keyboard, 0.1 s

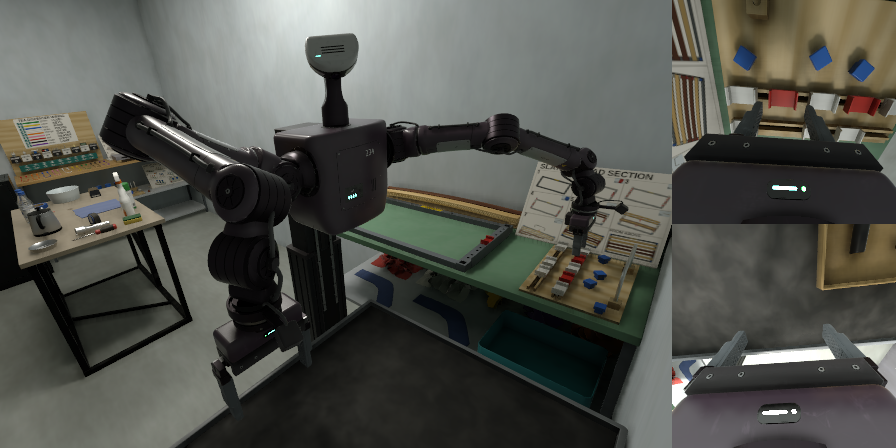R -128 399 353, 0 100 0, -73 0 -69, 110. L 737 569 947, 5 100 -5, -72 0 -70, 60. Base. Camera 1441, -4 40 91, 100 9 0

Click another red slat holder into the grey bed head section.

L> d1 f4 s1
